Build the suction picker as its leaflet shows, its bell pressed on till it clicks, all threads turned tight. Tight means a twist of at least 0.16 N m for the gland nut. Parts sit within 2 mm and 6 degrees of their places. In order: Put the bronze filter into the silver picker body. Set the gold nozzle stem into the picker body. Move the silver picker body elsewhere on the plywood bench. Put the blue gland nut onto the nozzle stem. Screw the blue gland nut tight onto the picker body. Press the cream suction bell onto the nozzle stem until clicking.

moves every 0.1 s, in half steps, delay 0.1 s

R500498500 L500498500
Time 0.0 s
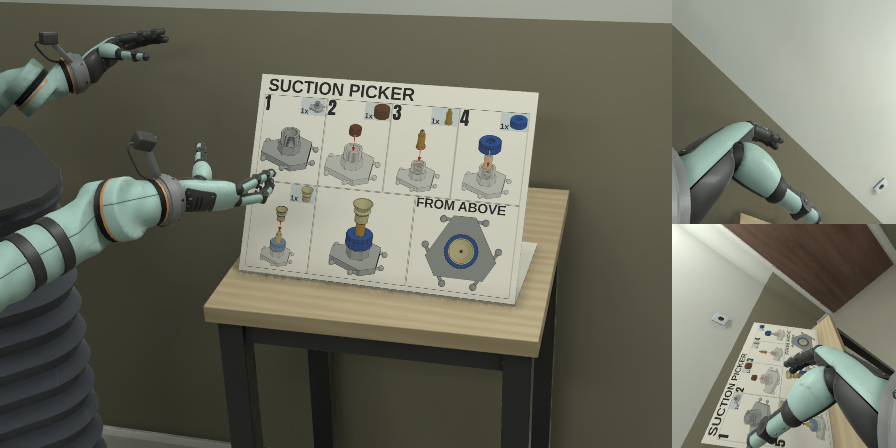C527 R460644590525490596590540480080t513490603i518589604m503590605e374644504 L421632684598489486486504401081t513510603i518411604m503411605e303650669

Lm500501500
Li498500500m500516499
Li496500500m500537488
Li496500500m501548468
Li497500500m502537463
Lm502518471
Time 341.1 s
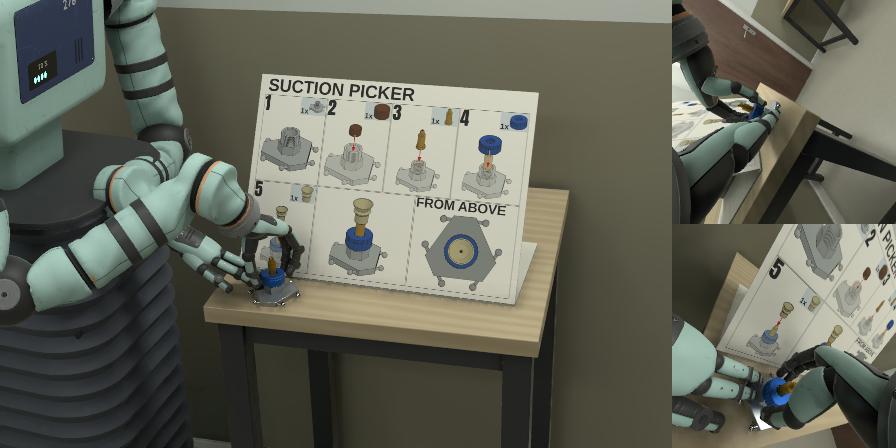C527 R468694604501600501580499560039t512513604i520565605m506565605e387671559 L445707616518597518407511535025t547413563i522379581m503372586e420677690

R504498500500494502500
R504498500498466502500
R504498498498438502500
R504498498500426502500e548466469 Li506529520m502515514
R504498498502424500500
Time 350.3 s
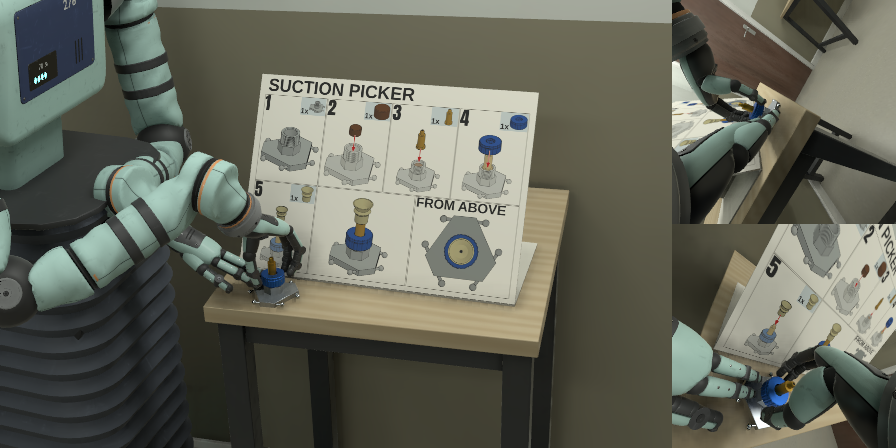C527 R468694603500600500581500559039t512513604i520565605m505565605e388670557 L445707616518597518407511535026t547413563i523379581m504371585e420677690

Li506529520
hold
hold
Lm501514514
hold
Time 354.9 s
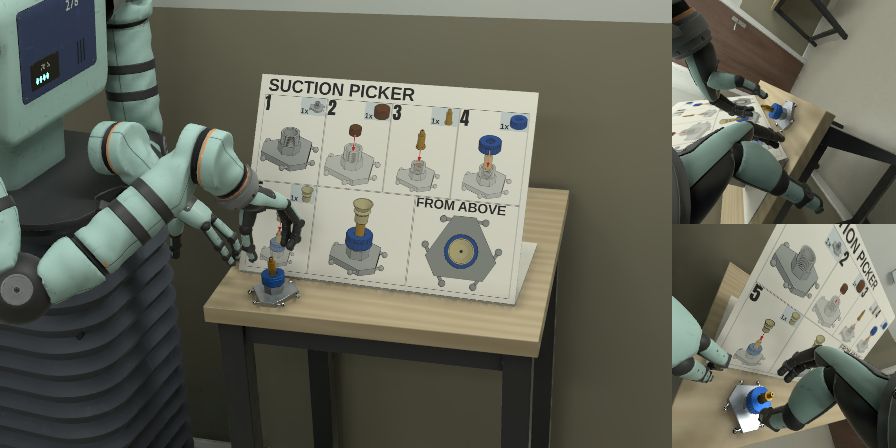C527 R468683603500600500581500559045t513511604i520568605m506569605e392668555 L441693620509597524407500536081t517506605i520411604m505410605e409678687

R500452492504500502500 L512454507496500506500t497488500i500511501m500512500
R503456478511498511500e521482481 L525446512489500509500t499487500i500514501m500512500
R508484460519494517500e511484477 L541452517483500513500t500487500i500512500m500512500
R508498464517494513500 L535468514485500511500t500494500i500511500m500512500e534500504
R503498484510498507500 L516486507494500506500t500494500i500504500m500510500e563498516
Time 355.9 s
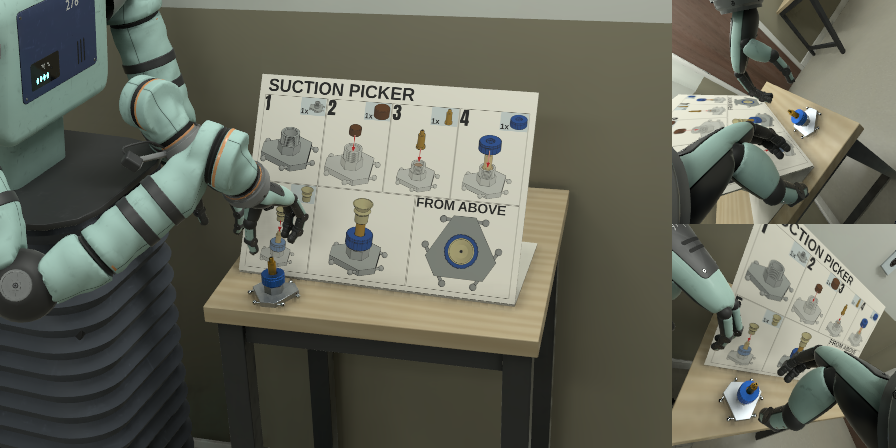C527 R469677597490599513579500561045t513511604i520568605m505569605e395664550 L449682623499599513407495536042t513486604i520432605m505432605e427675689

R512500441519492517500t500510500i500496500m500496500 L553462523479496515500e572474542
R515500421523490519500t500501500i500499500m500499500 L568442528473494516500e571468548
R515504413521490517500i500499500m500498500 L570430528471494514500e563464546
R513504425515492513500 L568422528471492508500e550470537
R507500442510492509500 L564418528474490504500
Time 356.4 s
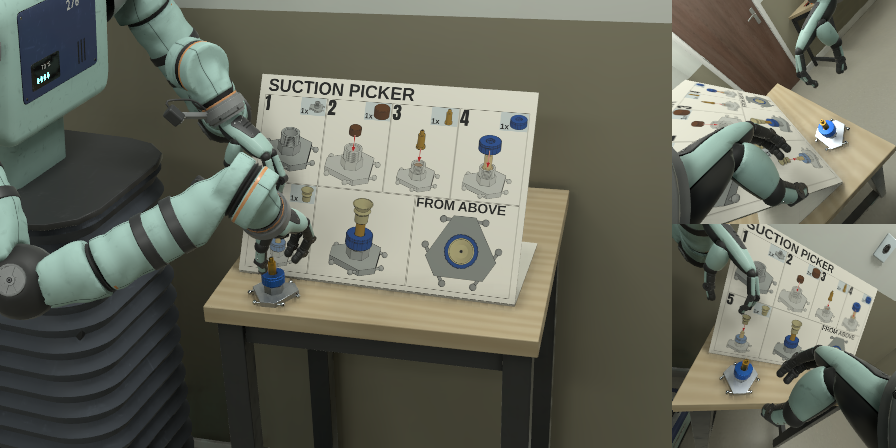C527 R472678580476593527574500567038t513515604i520566605m505566605e398658543 L463670628488599493406491534042t513488604i520433605m505433605e447668699

R502500466 L562420528476492503500e546464527
L563418526478492501500e556450537
L563418524480494501500e548452527
L565420524482494499500e535464512
R498496502500500500500 L500496502500500500500
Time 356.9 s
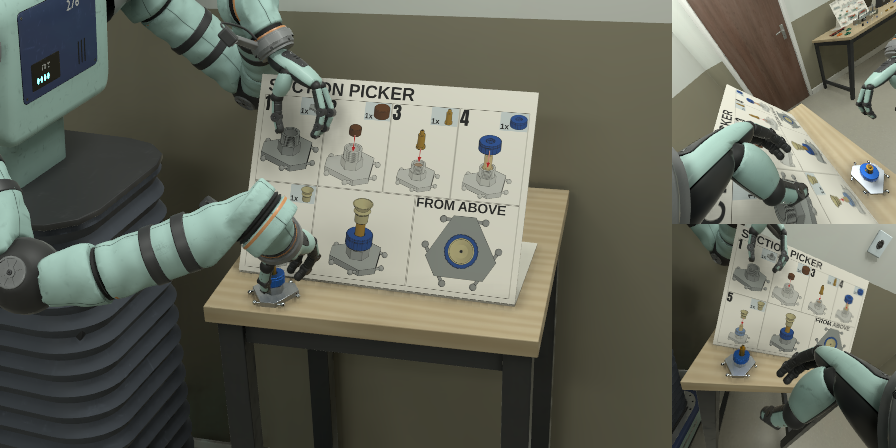C527 R473678572471591530572500569040t513513604i520565605m505566605e400655540 L479649633486595471405494529043t513488604i520433605m505433605e459657707

R500496504
hold
hold
hold
L509482487488504505500
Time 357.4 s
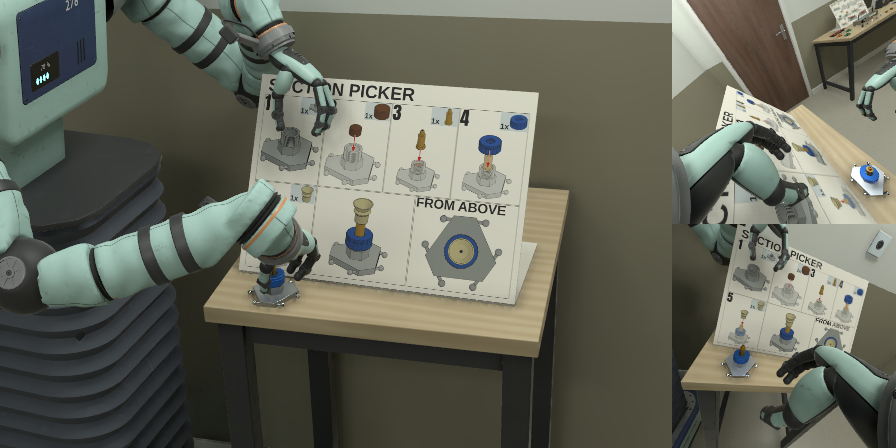C527 R473678572471591531572500570040t513513604i520565605m505566605e400654540 L480649633486595471404494529043t513488604i520433605m505433605e460657707

L522466471475508511500
L532456470469510512500
L540450472467510510500e494512462
L551446487466506502500e492512463
L564446506466500496500e492510473
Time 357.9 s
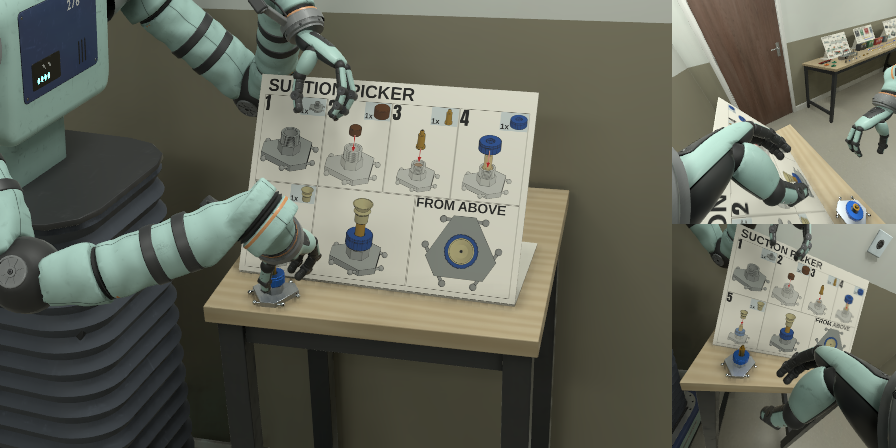C527 R473678572471591530572500569040t513513604i520565605m505566605e400654540 L488638625474583451408494538043t513488604i520433605m505433605e460658700

L572454528471496486500e491510483
L577462547477492479500e491510491
L579474557485488475500e490508495
L573484556491486475500e490506499
L542494535495490486500e492506498
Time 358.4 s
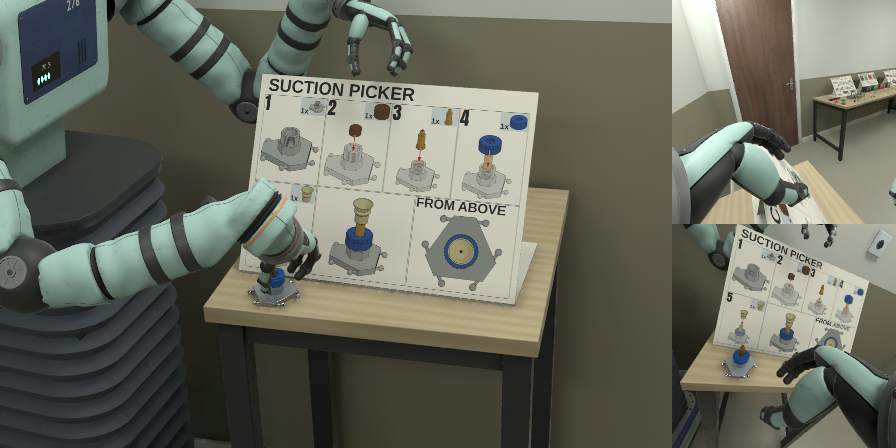C527 R473678572471591530572500569040t513513604i520565605m505566605e400655540 L510628635489573433407517533043t513488604i520433605m505433605e458660697

L511498513
L500498502
L498498500502498498500
hold
hold
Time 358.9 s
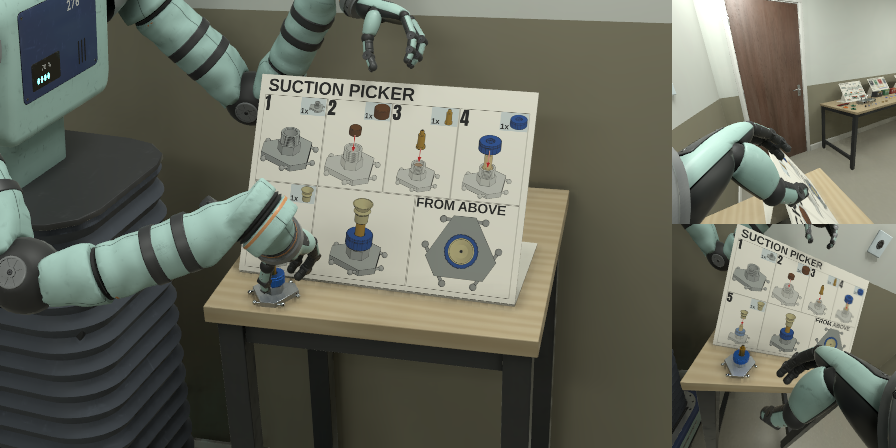C527 R473678572471591530572500569040t513513604i520565605m505566605e400655540 L514628638495573432407521529043t513488604i520433605m505433605e457661697

L530504526502492492500
L565514550505484482500
L575530555509480483500
L571544548515478489500e494506496
L565554544520476493500e496504494
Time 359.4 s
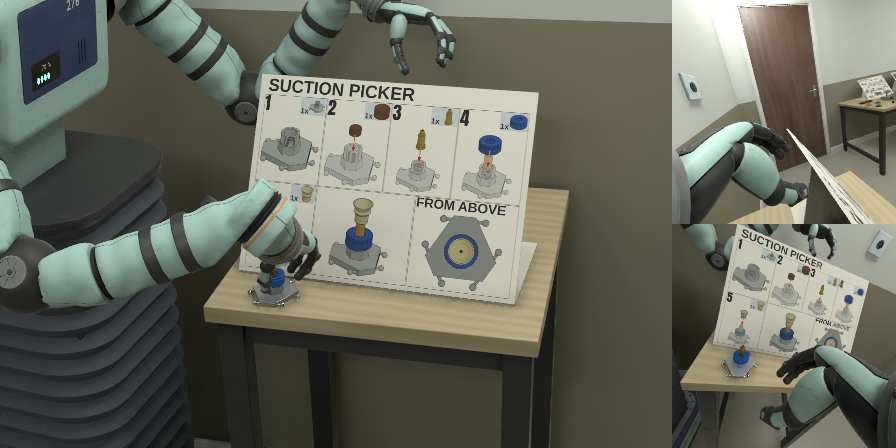C527 R473678572471591530572500569040t513513604i520565605m505566605e400655540 L528633648510576436406529520043t513488604i520433605m505433605e456661698

L562562538524476497500e498500498
L558568536526476504500e502496498
L556572535526476506500e508494496
L552572535528478508500
L548570535527478512500
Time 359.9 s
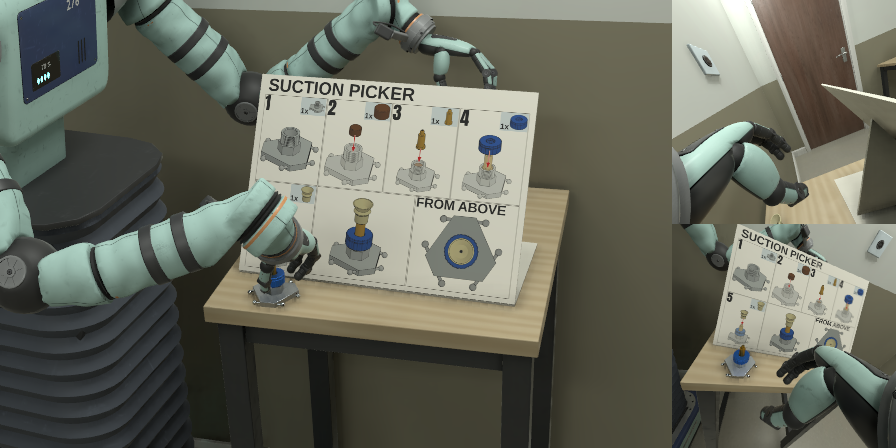C527 R473678572471591530572500569040t513513604i520565605m505566605e400654540 L546653658520589458403524506043t513488604i520433605m505433605e457661698

L546566537527476514500
L544564539527478514500
L544564539525478516500
L542566539525478518500
L538568538523480517500
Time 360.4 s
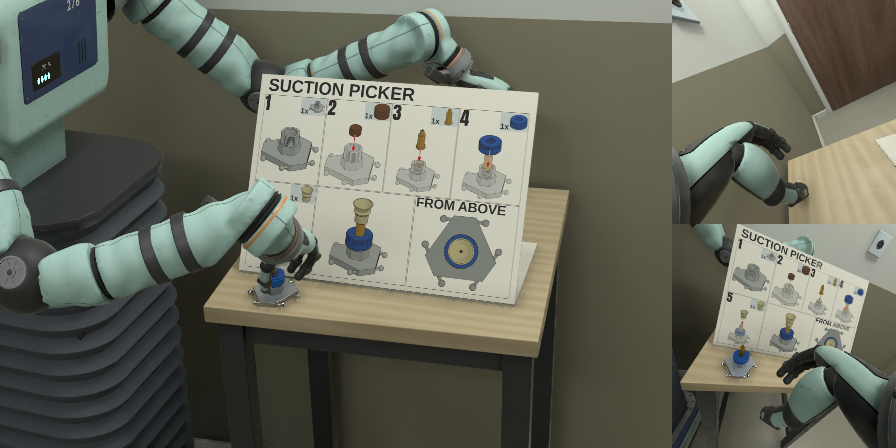C527 R473678572471591530572500569040t513513604i520565605m505566605e400655540 L559673670511598485401510490043t513488604i520433605m505433605e463656696

L536568538521484515500
L524562528515488511500
L511548517510492507500
L504524508
L498504504
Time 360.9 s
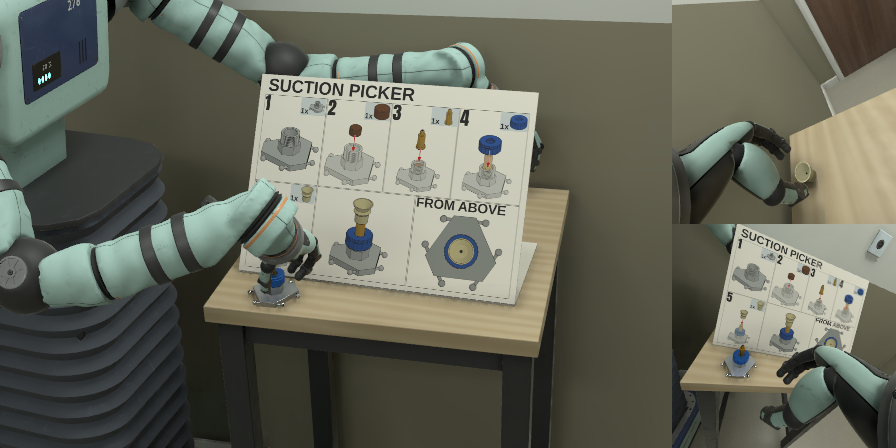C527 R473678572471591530572500569040t513513604i520565605m505566605e400655540 L566690677500600500402500479043t513488604i520433605m505433605e471647692

L496496502500500500500
hold
L498500500
L498512498
L498524496
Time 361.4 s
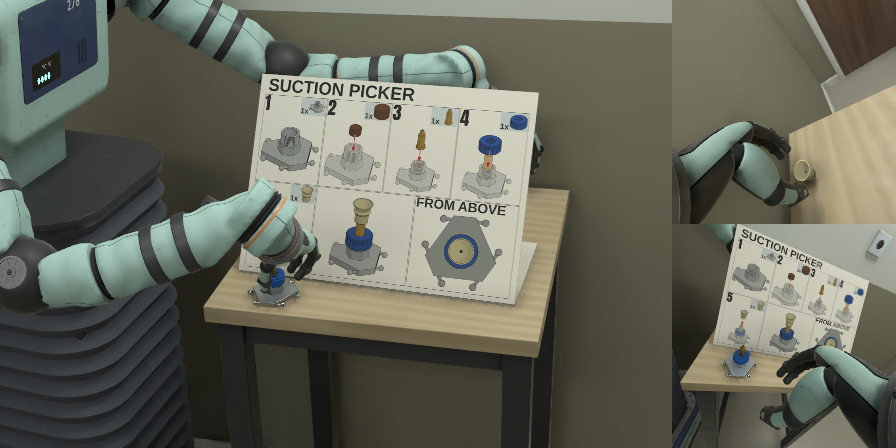C527 R473678572471591530572500569040t513513604i520565605m505566605e400655540 L566691677500600500402500479043t513488604i520433605m505433605e471646692

L496528498
L496524500
L496512500
hold
hold
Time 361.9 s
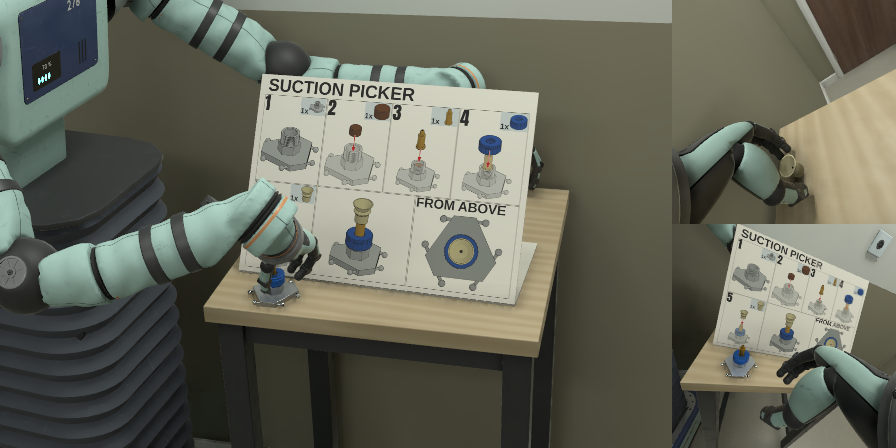C527 R473678572471591530572500569040t513513604i520565605m505566605e400655540 L566698677500600500402500479043t513488604i520433605m505433605e471646691

Lt500497500i500503500m500503500
Lt500495500i500505500m500505500
Li500505500
Lt500496500i500505500m500505500
Lt500496500i500505500m500505500
Li500505500m500505500
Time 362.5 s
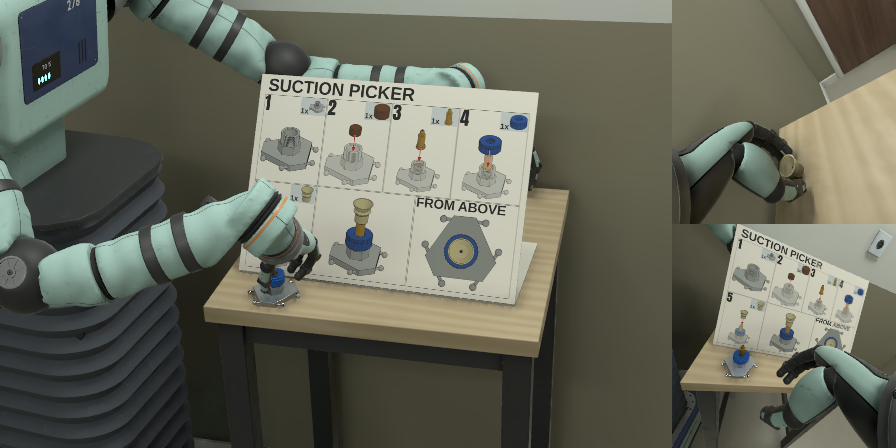C527 R473678572471591530572500569040t513513604i520565605m505566605e400655540 L566698677500600500402500479032t513483604i520439605m505439605e471646691

Lt500497500i500505500m500505500
Lt500496500i500505500m500505500
Li500505500m500505500
Lt500496500i500505500m500505500
Lt500496500i500506500m500505500
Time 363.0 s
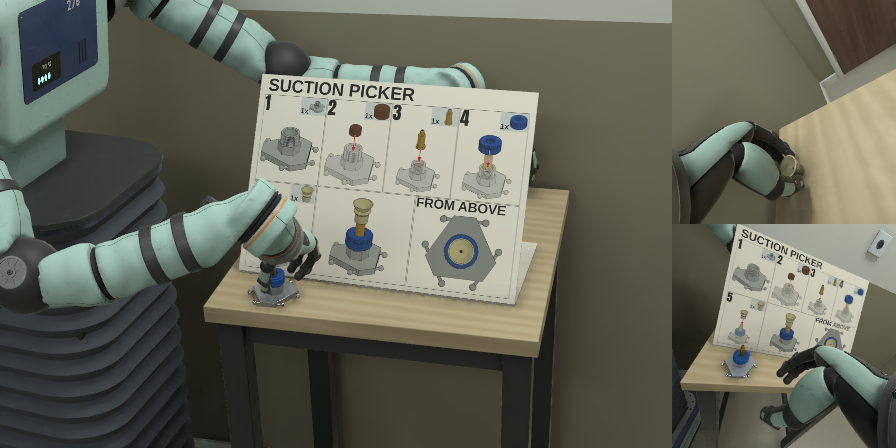C527 R473678572471591530572500569040t513513604i520565605m505566605e400655540 L566698677500600500402500479020t513478604i520446605m505447605e471646691

Lt500496500i500506500m500505500
Lt500499500i500501500m500501500
Lt500493498i499503498m500502498
Lt501486496i499505497m500505497
Lt501483495i498508497m500507497
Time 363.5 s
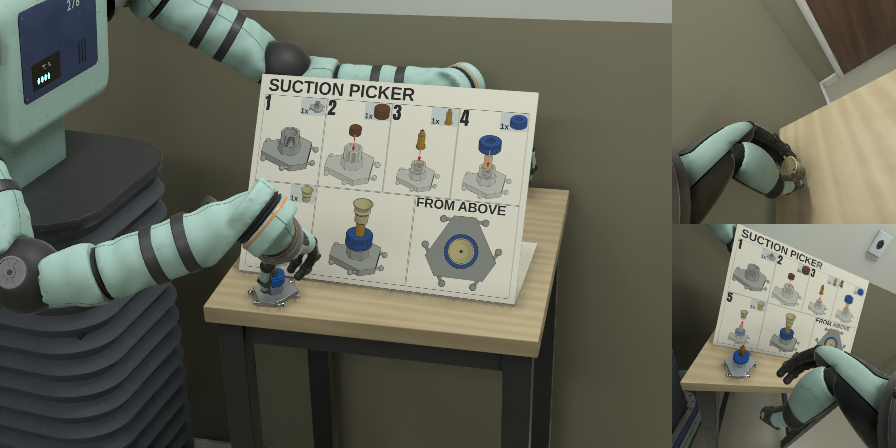C527 R473678572471591530572500569040t513513604i520565605m505566605e400655540 L566697677500600500402500479015t513477604i520449605m505449605e471646691

Lt501485495
Li498509497m500507497
hold
hold
hold
hold
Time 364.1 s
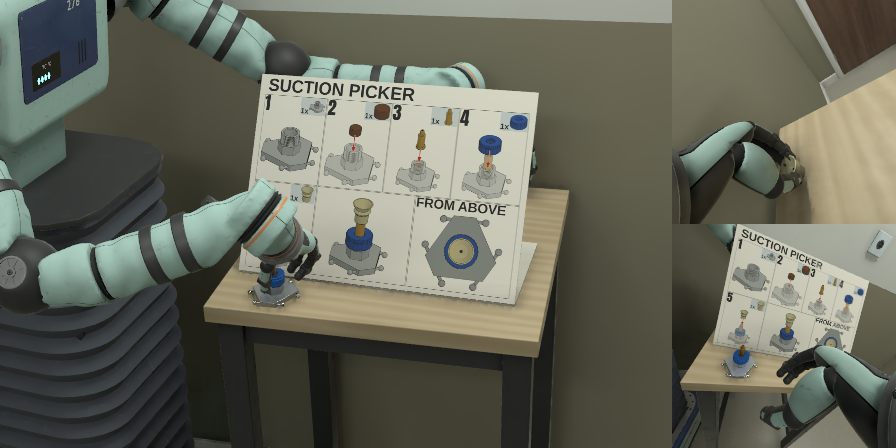C527 R473678572471591530572500569040t513513604i520565605m505566605e400655540 L566697677500600500402500479013t513475604i520449605m506450605e471646691

hold
L496494500
hold
hold
L496468498498500500500t502483494i499510496m499509496
L492440492496502498500t503475490i498514495m499513494
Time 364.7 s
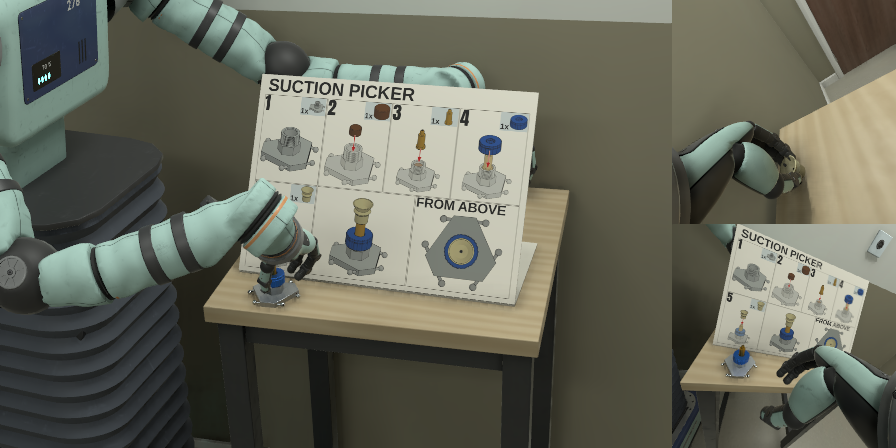C527 R473678572471591530572500569040t513513604i520565605m505566605e400655540 L566697677500600500402500479013t513475604i520449605m506450605e471646691

L487424479490504495500t503474489i498515494
L480416469482506493500t503473489i497515494m499513493
L474412464478510493500
L470412466479512491500
L470410470481514491500e492508502
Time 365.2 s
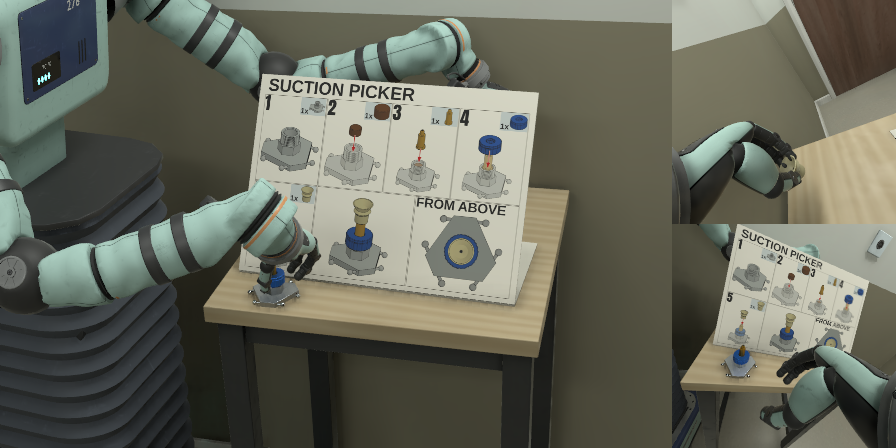C527 R473678572471591530572500570040t513513604i520565605m505566605e400655540 L562675669506599485401504485011t513474604i521450605m504451605e468651692

L469410476485514491500
L467410476485514491500
L468410474484514493500
L468410472486514493500
L466410470490516491500
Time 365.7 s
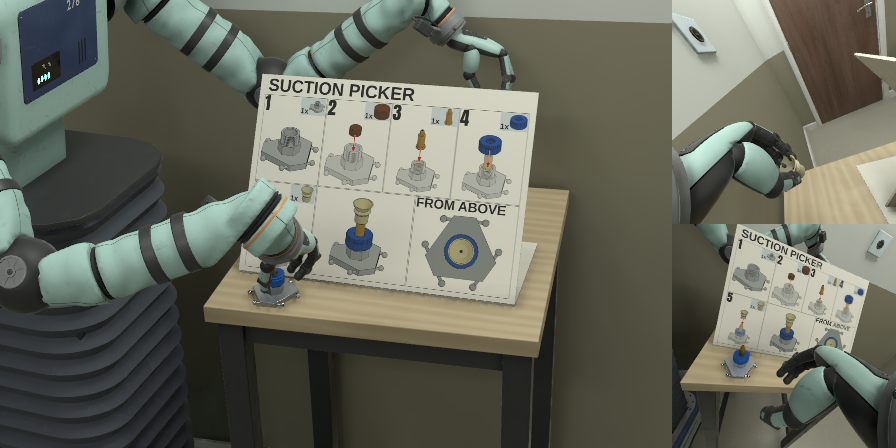C527 R473678572471591530572500570040t513513604i520565605m505566605e400654540 L553650661511595470401511497011t513474604i521450605m504451604e466653691

L468414472493516490500
L470418474492514492500
L473432480492512494500
L479450487494510494500
L488472493
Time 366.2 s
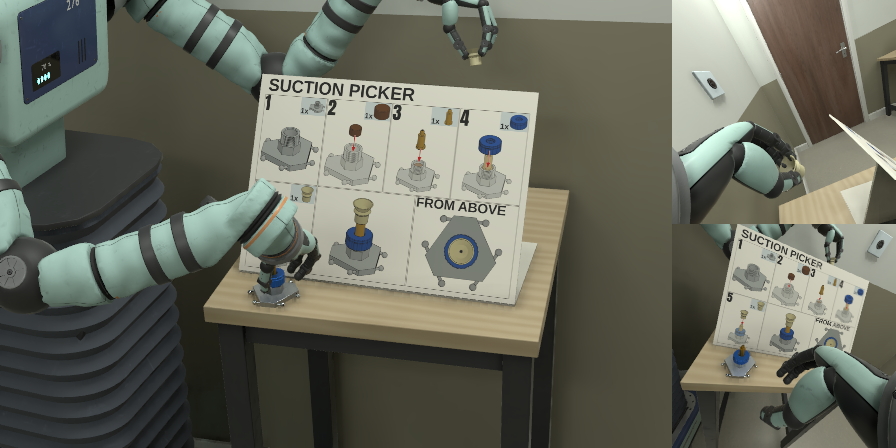C527 R473678572471591530572500570040t513513604i520565605m505566605e400654540 L546630655515591461402520509011t513474604i521450605m504451604e469649686

hold
hold
hold
B499499500
L496496500 B492494500
B480486500
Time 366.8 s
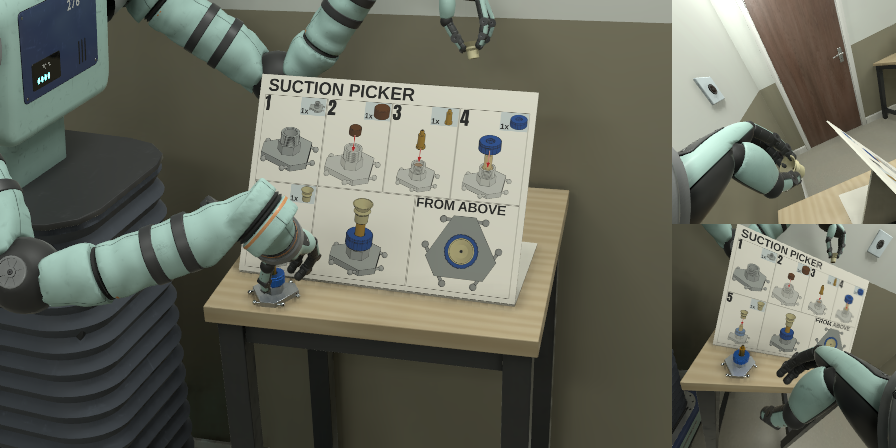C527 R473678572471591530572500570040t513513604i520565605m505566605e399654540 L545628654515591461403520510011t513474604i521450605m504451604e469648685

B470479500
B467476500
Lt505474488i496516493m500512494 B471479500
B481487500
hold
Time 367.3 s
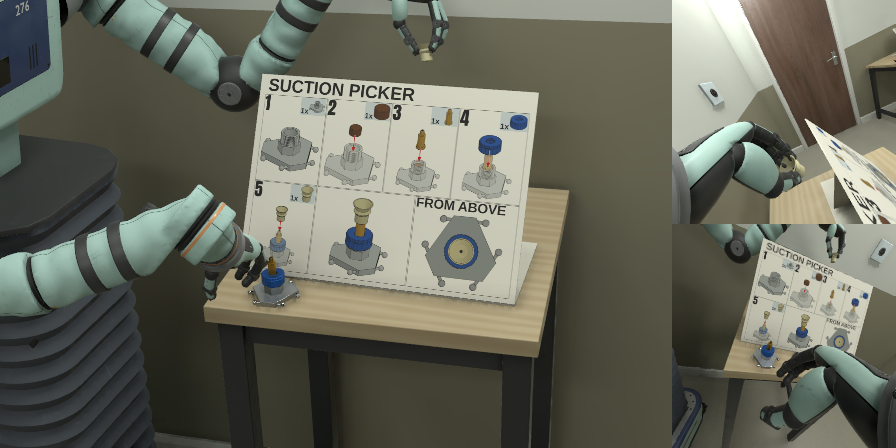C527 R454677568472591531572499569040t513513604i520565605m505566605e382655535 L525626649516591461403521510011t513474604i520450605m504451604e452648681

hold
Lt501475489
hold
hold
hold
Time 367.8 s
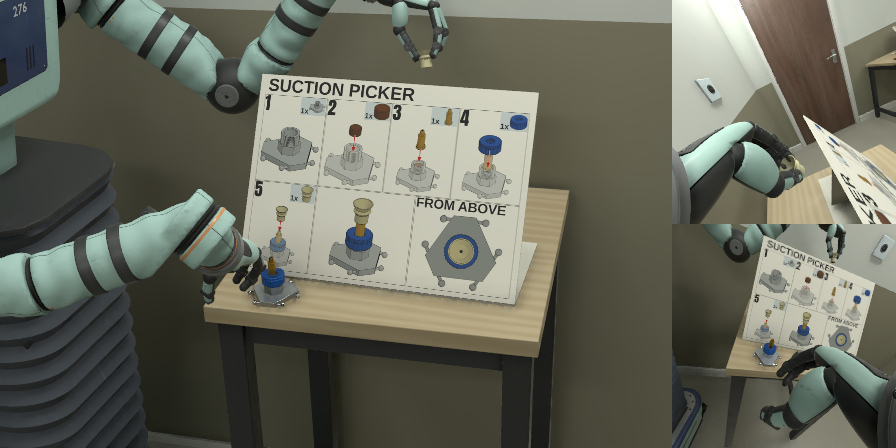C527 R455679568470591530572500570040t513513604i520565605m505566605e380654535 L527629649515591460402520510011t515473604i518449605m503452604e450648681

hold
hold
Lt499475489
hold
L486490493498502498500
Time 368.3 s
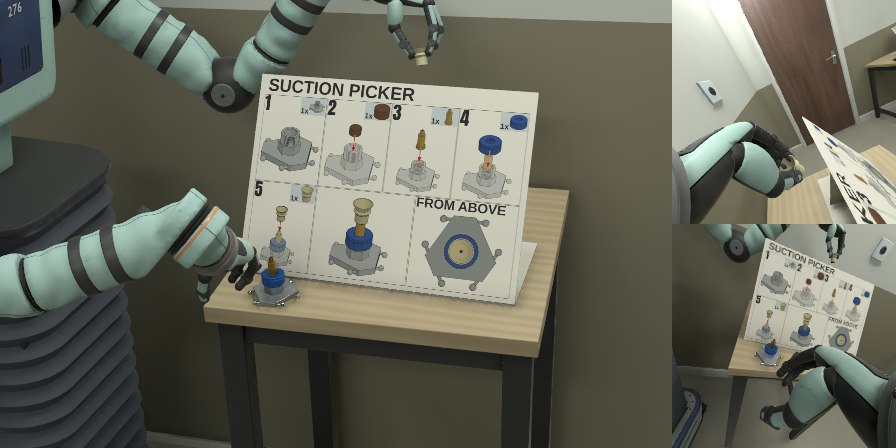C527 R454678568471591530572500570040t513513604i520565605m505566605e380654535 L526628649515591461403520510011t515473604i518449605m503452604e450648681

L467484476496508494500
L454484465494516492500
L448492465493524488500
L444498467491528485500
L438496462493532488500
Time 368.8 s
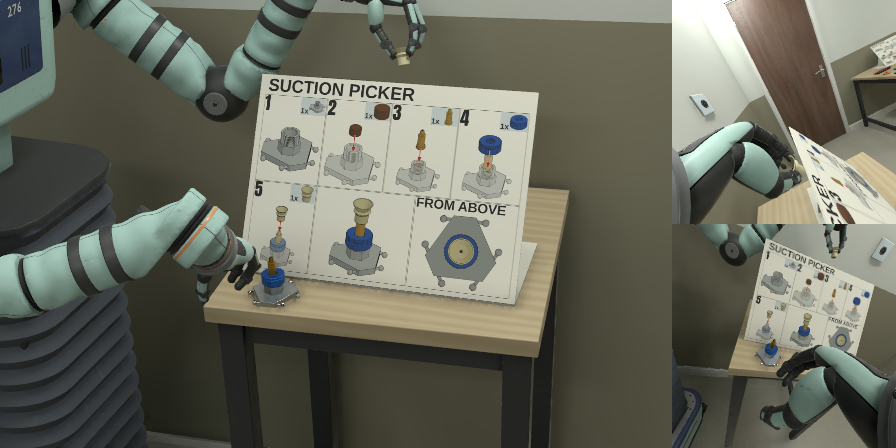C527 R454678568471591530572500570040t513513604i520565605m505566605e380654535 L517626642517588456406528520011t513473603i518449605m503452605e446652679

L430490458498530492500
L421482453506524496500t500475490e497504512
L415486449516518497500e505496514
L417506449524512497500e500500496
L425530451528508500500e487510483
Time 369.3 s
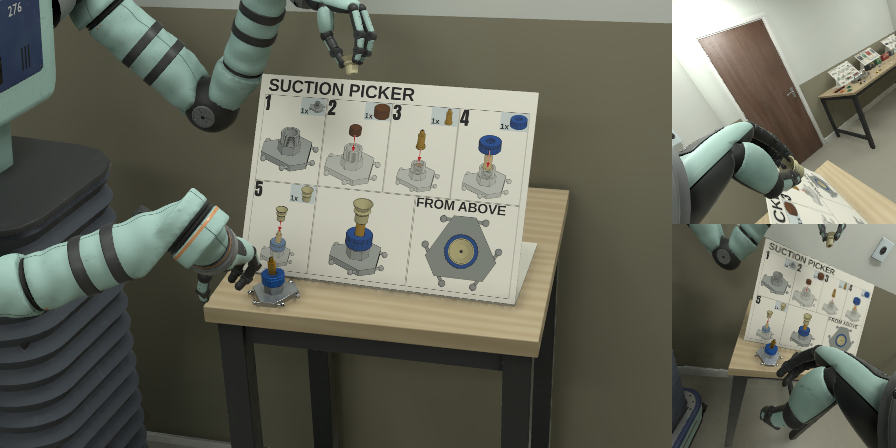C527 R454678568471591530572500570040t513513604i520565605m505566605e380654535 L497624630513588455416534542011t512474604i518449605m503451605e442656681

L441556454526504498500e475522490
L454574461524504497500e477522521
L460584466522504501500e476522529
L464584468520506503500
L466584466518508505500
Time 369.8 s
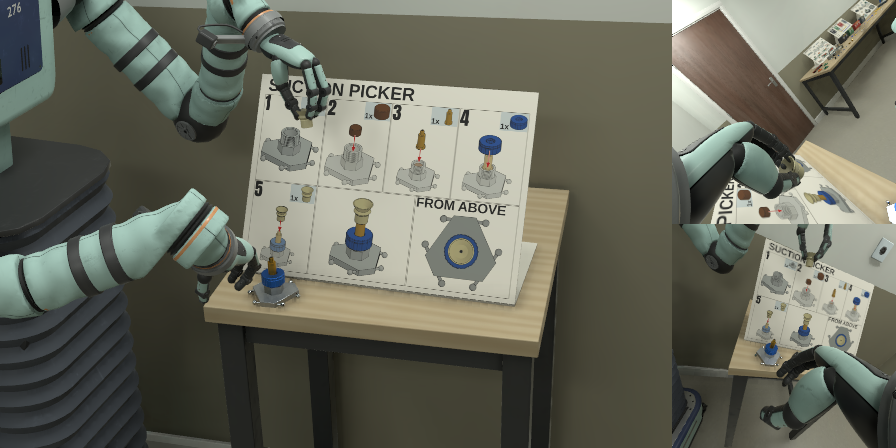C527 R454678567471591530572500570040t513513604i520565605m505566605e380654535 L482641619513596477418524553011t511474604i518450605m503451605e436662682

L466584462518508507500
L464582460517510509500
L464580462515510511500
L468578464513510511500
L474572472509510509500e502500508
